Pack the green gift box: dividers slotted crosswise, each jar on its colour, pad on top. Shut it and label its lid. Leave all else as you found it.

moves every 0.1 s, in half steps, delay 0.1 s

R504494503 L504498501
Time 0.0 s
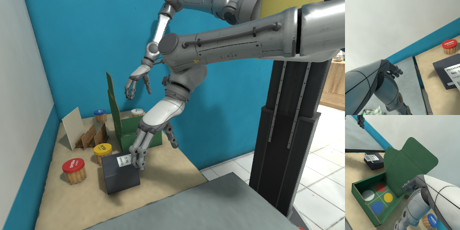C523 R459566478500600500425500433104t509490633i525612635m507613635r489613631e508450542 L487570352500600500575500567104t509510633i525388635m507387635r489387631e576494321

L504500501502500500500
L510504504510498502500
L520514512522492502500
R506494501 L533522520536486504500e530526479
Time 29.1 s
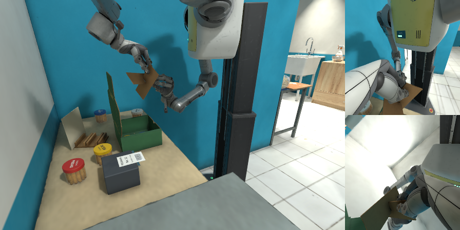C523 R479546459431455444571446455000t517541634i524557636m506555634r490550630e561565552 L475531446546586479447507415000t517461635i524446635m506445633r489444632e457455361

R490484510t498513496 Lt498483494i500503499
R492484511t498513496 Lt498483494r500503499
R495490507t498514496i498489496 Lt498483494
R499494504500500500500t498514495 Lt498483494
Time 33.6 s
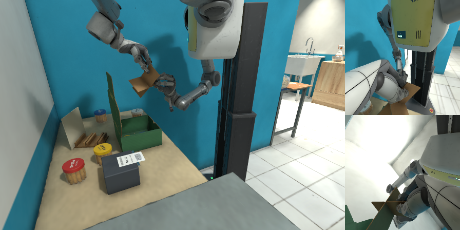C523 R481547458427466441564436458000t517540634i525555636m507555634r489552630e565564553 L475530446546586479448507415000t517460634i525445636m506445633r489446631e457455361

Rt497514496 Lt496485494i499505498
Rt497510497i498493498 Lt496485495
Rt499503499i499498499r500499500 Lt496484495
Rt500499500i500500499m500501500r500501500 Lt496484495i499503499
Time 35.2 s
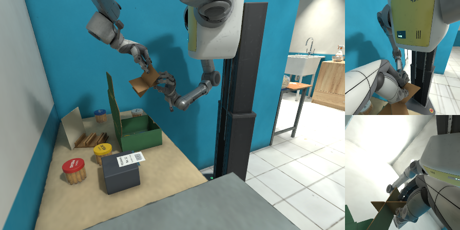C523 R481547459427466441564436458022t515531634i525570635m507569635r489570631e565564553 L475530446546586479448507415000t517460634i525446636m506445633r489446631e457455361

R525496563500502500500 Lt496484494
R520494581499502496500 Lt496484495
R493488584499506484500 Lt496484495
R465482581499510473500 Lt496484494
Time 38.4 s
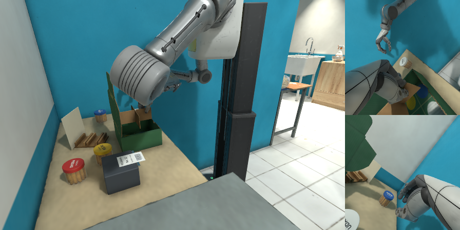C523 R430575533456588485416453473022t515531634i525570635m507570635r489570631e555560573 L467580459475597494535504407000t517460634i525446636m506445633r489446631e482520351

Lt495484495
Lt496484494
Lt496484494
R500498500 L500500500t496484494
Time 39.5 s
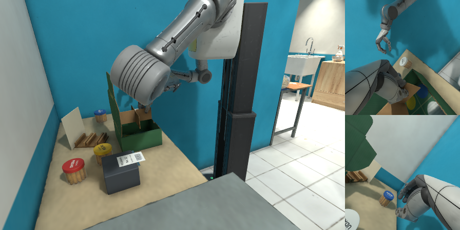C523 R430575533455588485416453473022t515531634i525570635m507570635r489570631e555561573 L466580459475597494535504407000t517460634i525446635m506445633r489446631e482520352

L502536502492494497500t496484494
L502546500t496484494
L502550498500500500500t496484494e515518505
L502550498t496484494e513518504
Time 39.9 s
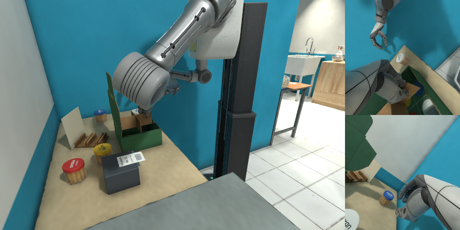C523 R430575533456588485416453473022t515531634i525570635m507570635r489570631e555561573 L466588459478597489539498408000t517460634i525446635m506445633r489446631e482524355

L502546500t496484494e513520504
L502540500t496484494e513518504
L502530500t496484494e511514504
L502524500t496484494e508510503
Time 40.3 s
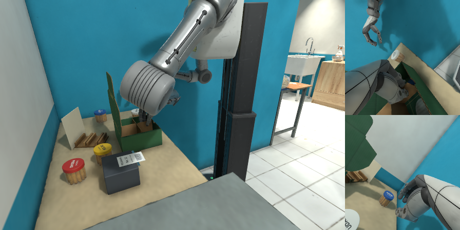C523 R430575533455588485416453473022t515531634i525570635m507570635r489570631e555560573 L466598459478597489539498408000t517460634i525446635m506445633r489446631e485528356

L502522498t496484494
L502518500t496484494
L502510500t496484494
L502502500t496484494
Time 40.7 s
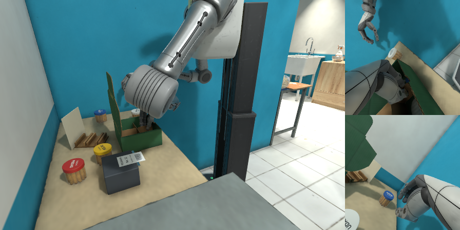C523 R430575533455588485416453473022t515531634i525570635m507570635r489570631e555560573 L466603459478597489539498408000t517460634i525446635m506445633r489446631e487530357

Lt496484494
Lt496484494
Lt496484494
Lt496484494
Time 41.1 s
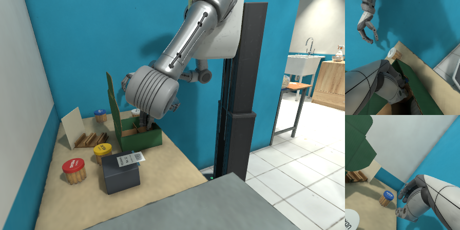C523 R430575533455588485416453473022t515531634i525570635m507570635r489570631e555560573 L466604459478597489539499408000t517460634i525446635m506445633r489446631e487531357

Lt495484494
Lt495484494
Lt495484494
Lt495484494
Lt495484494
Lt495484494
Lt497491497i500502499m500501499r500501500
Lt500499500i500500501m500501500r500501500
Lt500501500m500499500r500499500
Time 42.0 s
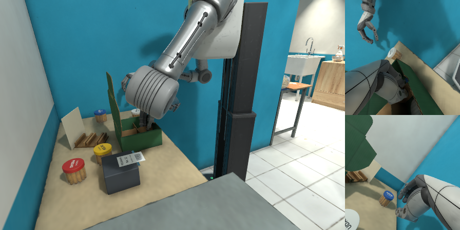C523 R430575533455588485416453473022t515531634i525570635m507570635r489570631e555560573 L466604459478597489539499408000t517461634i525446635m506445633r489446631e487531357

Li500499500
Li500499500m500498500r500498500
Lt500501499i500499500m500498500r500498500
Lt499504499i500495500m500495500r500495500
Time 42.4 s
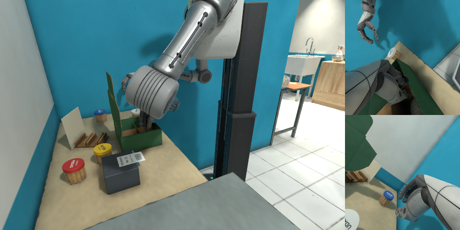C523 R430575533455588485416453473022t515531634i525570635m507570635r489570631e555560573 L466604459478597489539499408002t516462634i525444636m506444633r489444631e487531357

Lt499507500i499490500m500491501r500491500
Lt499507500i500487500m500489502r500491500
Lt499504501r500490500
Lt500501500m500496501
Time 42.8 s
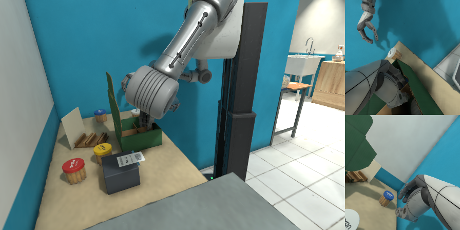C523 R430575533455588485416453473022t515531634i525570635m507570635r489570631e555560573 L466604459478597489539499408020t515469634i525433636m506433634r489435631e487531357

Lt500499500
L504492499t500498500m500499501
L504478499
L502460500
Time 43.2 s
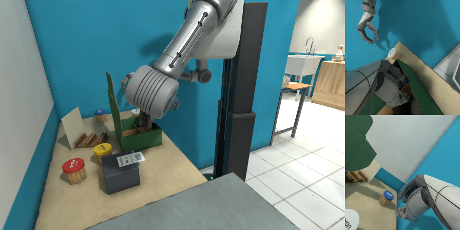C523 R430575533455588485416453473022t515531634i525570635m507570635r489570631e555560573 L467603459478597489539499408022t515469634i525430636m506431635r489430631e487530356

L500444500
L502436500e475468494
L502438500e472468495
L502450500
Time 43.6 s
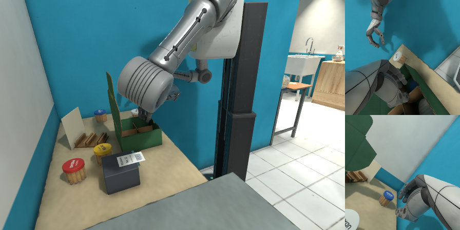C523 R430575533455588485416453473022t515531634i525570635m507570635r489570631e555560573 L466590459478597489539499408022t515468634i525430636m506430636r489430631e484525355

L502472500
hold
hold
hold
R502494500 L502496500
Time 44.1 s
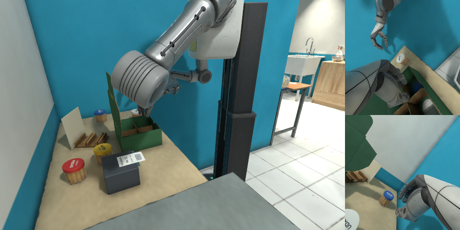C523 R430575533455588485416453473022t515531634i525570635m507570635r489570631e555560573 L466585459478597489539499408022t515468634i525430636m506430636r489430631e481522354

R502484500e499486496 L502484500e500482500
R502470500e501472496 L500470500e500468500
R502468500e500466498 L502468498e500466500
R502478500e498478500 L504478499e500476500
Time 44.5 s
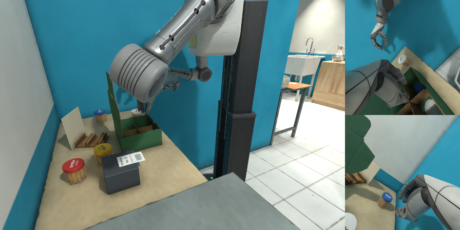C523 R430570533455588485416453473022t515531634i525570635m507570635r489570631e555557573 L466581459478597489539499408022t515468634i525430636m506430636r489430631e481519354

R502490498e498492500 L502490500
Re498500500
hold
hold
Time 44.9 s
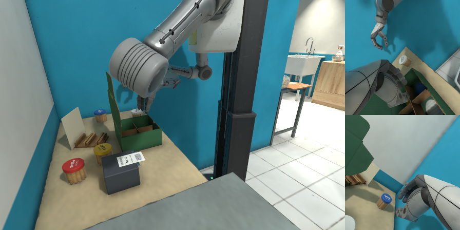C523 R430569533456588485416453473022t515531634i525570635m507570635r489570631e555554573 L466579459478597489539499408022t515468634i525430636m506430636r489430631e481516355

hold
B498498502
B492489512
R504498503 B483476527
B476466538
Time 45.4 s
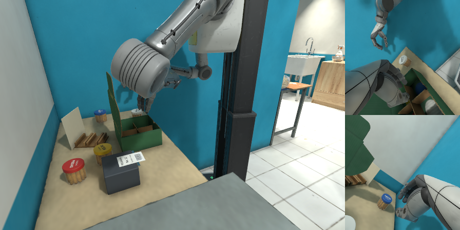C523 R430569532456588485416453471022t515531634i525570635m507570635r489570631e555554575 L467579459478597489540499408022t515468634i525430636m506430636r489430631e484516355

B474463540
B477468535
B485480523
hold
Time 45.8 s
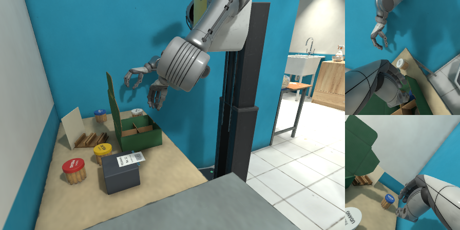C523 R436568536457588479420453462022t515531634i525570635m507570635r489570631e553554590 L481579467479597486550498413022t515468634i525430636m506430636r489430631e508516364

hold
hold
hold
hold
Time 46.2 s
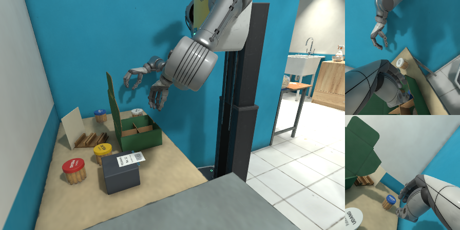C523 R434569533458588479421453461022t515531634i525570635m507570635r489570631e552554591 L481580465480597486551499414022t515468634i525430636m506430636r489430631e511516364

hold
hold
hold
hold
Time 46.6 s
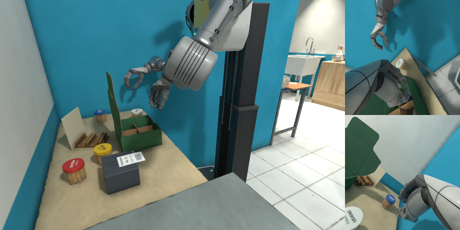C523 R435569535458588479421453461022t515531634i525570635m507570635r489570631e553554591 L482579466480597486551498414022t515468634i525430636m506430636r489430631e510516365

hold
L504498478500498500500
L504498452500496500500
L503500425500492500500
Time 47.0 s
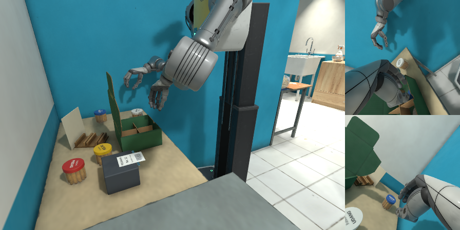C523 R435569534458588479421453461022t515531634i525570635m507570635r489570631e553554591 L481579464480597486552498415022t515468634i525430636m506430636r489430631e512515363

L500500407500488502500e564448438
L498500394502486502500e572436438
L497502392502486500500
L495502391500486500500
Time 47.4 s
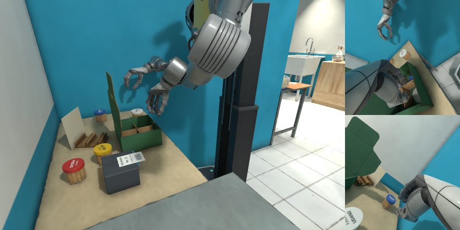C523 R435569534458588479421453461022t515531634i525570635m507570635r489570631e553554591 L481579448480597485557499418022t515468634i525430636m506430636r489430631e525504351

L493500391500484500500
L488500392500484500500
L485500392500486502500
L478500393500486502500e544448483
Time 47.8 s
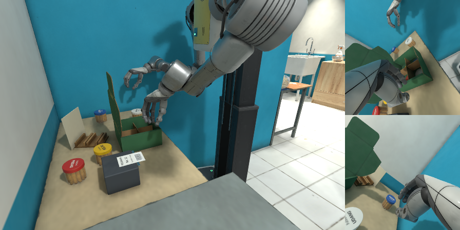C523 R435569534458588479421453461022t515531634i525570635m507570635r489570631e552554591 L479580420483597484567500426022t515468634i525430636m506430636r489430631e541490342

L472500396500484500500e530456489
L460498402500484500500e517466493
L449498408500486502500e503476496
L430498423500486502500
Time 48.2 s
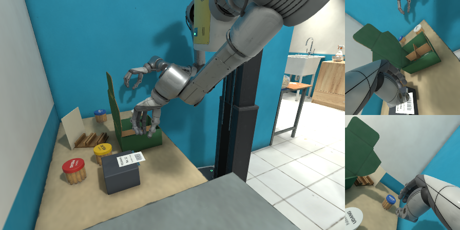C523 R435569534458588479421453461022t515531634i525570635m507570635r489570631e552554591 L473580397484597482575500434022t515468634i525430636m506430636r489430631e549480339

L415496440502484500500
L403496465502484500500
L395494484500486500500
L392492499
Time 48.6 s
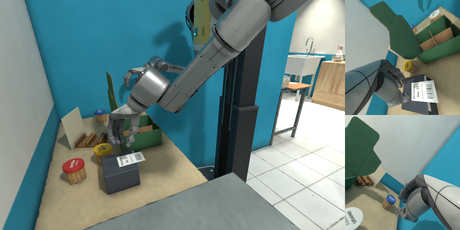C523 R435569534458588479421453461022t515531634i525570635m507570635r489570631e552554591 L454580383486597483582502443022t515468634i525430636m506430636r489430631e541479340

L391492507498496502500
L392492512
L394494512
L399504511500500500500
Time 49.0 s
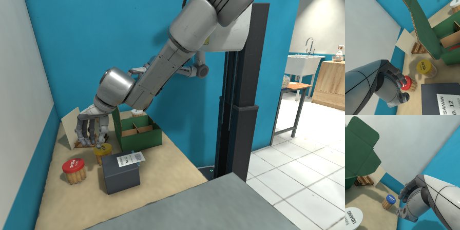C523 R435569534458588479421453461022t515531634i525570635m507570635r489570631e553554591 L433579383487597482585502447022t515468634i525430636m506430636r489430631e522480345

L409518510
L438534507
L471546505
L493550503
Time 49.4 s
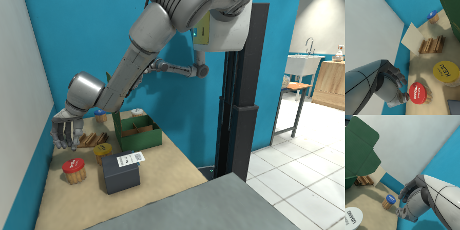C523 R435569534458588479421453461022t515531634i525570635m507570635r489570631e553554591 L412582384487598482584501446022t515468634i525430636m506430636r489430631e504483354

L502544500
L504526501
hold
hold
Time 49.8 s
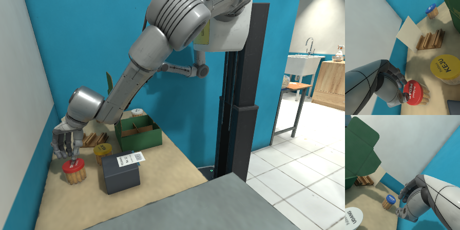C523 R435569534458588479421453461022t515531634i525570635m507570635r489570631e553554591 L409592384487598482585501447022t515468634i525430636m506430636r489430631e503491357

hold
hold
hold
L504496503
hold
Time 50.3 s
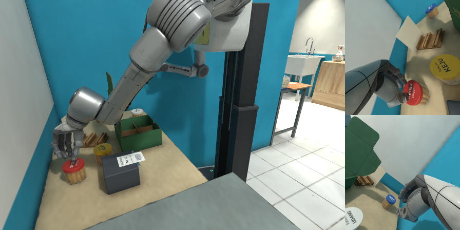C523 R435569534458588479421453461022t515531634i525570635m507570635r489570631e553554591 L409592384487597482585501447022t515468634i525430636m506430636r489430631e504492357

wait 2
Lt500501500i500498500m500500499
Lt498510502i499488503m500508494r499505497
Lt496525502i497473502m499520475r499519484
Lt495535500i493466499m500521458r500529461
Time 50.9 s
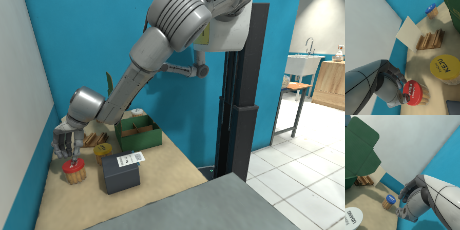C523 R435569534458588479421453461022t515531634i525570635m507570635r489570631e553554591 L410592385487597482585501447030t514474636i524422638m506436631r488433629e504491357

Lt495531497i493472496m500511457r501520450
Li496485496m501500476
Li498495498m501500489r501497482
Li499498499m501501496r500498493
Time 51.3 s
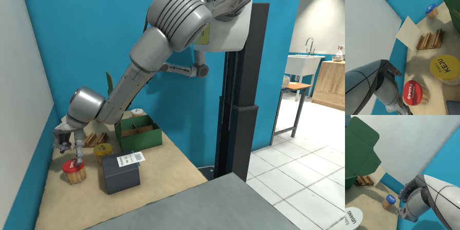C523 R435569534458588479421453461022t515531634i525570635m507570635r489570631e553554591 L410592385487597482585501447071t509508634i518390635m506452585r489459578e504491357

hold
L502504502t501494501i499501500
L502516502t501492501i499503500m500500499
L502524502
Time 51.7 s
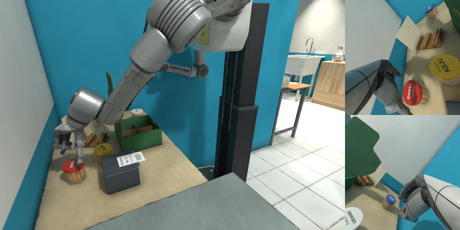C523 R435569534458588479421453461022t515531634i525570635m507570635r489570631e553554591 L410593385487597482584501447067t509507634i516395636m507453581r489457571e504492357

L502528500t501496500i500498499
L502526502t500496500
L502524500i500495498
L504516503t500497501
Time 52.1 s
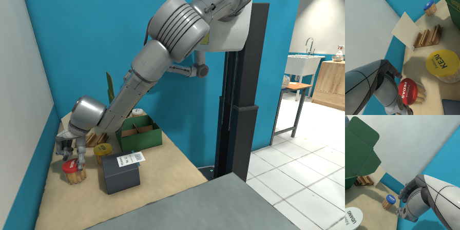C523 R435569534458588479421453461022t515531634i525570635m507570635r489570631e553554591 L409599385487598482584501447058t510500634i516399637m507453580r489457571e503497359

L504506503t500493501i501500500m500500498r500500498
Lt500500499i500493498m499500500r501500500
Lt500502499i500495498m500500501
Lr500500501
